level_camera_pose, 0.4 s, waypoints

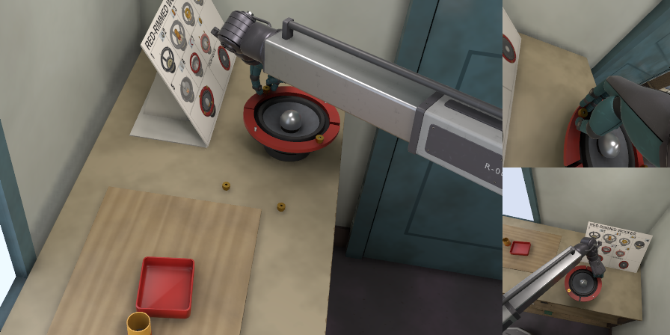R 98 944 1253, 1 100 0, 75 -1 66, 21, tips 16 29 122, 24 66 123, 6 65 123, -9 32 78, -18 32 70. Base. Camera 1059, 5 70 72, 100 -7 0
R524736563501600500575499566021t500500500i500500500m500500500r500500500l500500500 B500500500

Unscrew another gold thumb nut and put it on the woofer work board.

R524736563501600500575499566000t502519494i499489497m500488496r500499496l502499496
